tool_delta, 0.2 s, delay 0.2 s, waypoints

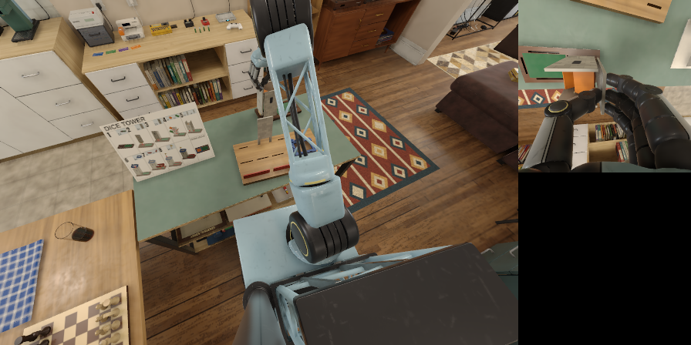R 3 602 888, -13 99 -6, -92 -14 -37, 0, tips 0 -15 175, 30 8 178, 0 8 177, -30 8 178. Camera 844, 0 87 49, 100 0 0

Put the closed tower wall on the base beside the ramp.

R499494505t500529484i500484493m500487494r500484493
